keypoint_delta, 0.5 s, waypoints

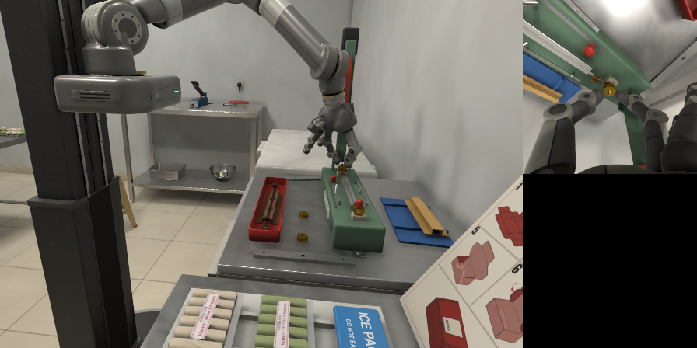R 247 254 925, 26 95 16, -54 0 84, 21, tips 0 -23 176, 30 125 157, 0 21 178, -30 125 157. Base. Camera 366, 1 32 95, 100 -3 0

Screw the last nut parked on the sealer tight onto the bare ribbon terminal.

R533500481449500568427500500t500502501i500500500m500496500 B500500500
